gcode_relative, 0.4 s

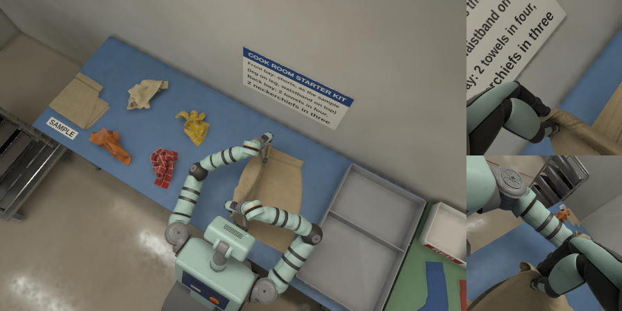R 353 67 227, 0 -1 -100, -4 100 -1, 0, tips 11 25 104, 17 37 104, 3 39 105. L 753 94 153, 22 -2 -98, -96 15 -22, 0, tips 14 -24 104, 18 -37 104, 4 -34 103. Base. Camera 132 -111 1707, 28 19 -94, 51 -86 -2

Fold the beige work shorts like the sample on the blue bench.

T1 G91 G1 X-2.0 Y18.0 Z10.2 A0.1 B-0.1 C0.4 S0.0
T2 G91 G1 X-0.9 Y14.7 Z8.0 A-0.6 B0.7 C0.0 S0.0
